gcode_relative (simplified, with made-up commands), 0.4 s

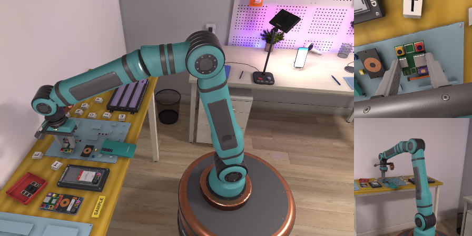R 702 266 43, 0 0 -100, 98 19 0, 40. Camera 63 769 809, 24 -70 -67, -95 -32 0

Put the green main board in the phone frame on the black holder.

G91 G1 X-50.3 Y57.6 Z7.7 A0.0 B0.0 C0.0 S37.5
